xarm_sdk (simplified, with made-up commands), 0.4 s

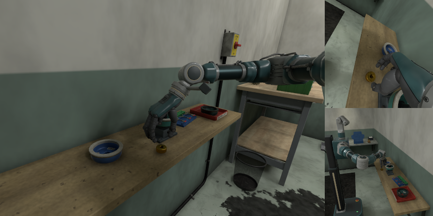R 492 -115 909, -1 -2 -100, 36 93 -2, 46, tips 14 16 124, 24 77 125, 6 78 125, -10 41 66, -21 39 60. Base. Camera 166 260 1165, 63 -71 -31, -74 -67 5
arm.set_servo_cartesian([492.1, -115.0, 909.0, -178.7, -0.4, 159.0])
arm.set_gripper_position(407)
arm.move_thumb(14.4, 16.5, 124.0)
arm.move_index(23.8, 77.3, 125.3)
arm.move_middle(5.9, 77.7, 125.0)
arm.move_ring(-9.6, 40.6, 66.3)
arm.move_little(-21.5, 39.3, 59.5)
base.move(0.0, 0.0, 0.0)

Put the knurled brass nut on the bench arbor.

arm.set_servo_cartesian([493.0, -114.4, 876.2, -178.7, -0.4, 159.0])
arm.set_gripper_position(410)
arm.move_thumb(14.5, 16.2, 124.0)
arm.move_index(23.8, 77.4, 125.3)
arm.move_ring(-9.6, 40.7, 66.4)
arm.move_little(-21.3, 39.3, 59.6)
base.move(0.1, 0.0, 0.0)
